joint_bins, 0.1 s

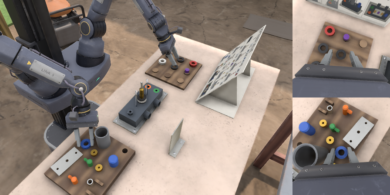R joints 20 23 27 120 -80 54 -68, 447 -301 44, 31 -40 -86, -79 -62 0, 39. L joints -1 18 -11 113 -49 22 -136, 507 317 69, 49 13 -86, 27 -96 1, 54. Torso joints 436. Base. Camera 890 -570 806, -36 57 -73, 84 54 1

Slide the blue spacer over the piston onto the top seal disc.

128 126 129 127 131 129 125 64 128 128 128 128 128 128 128 126 128 128 128 128
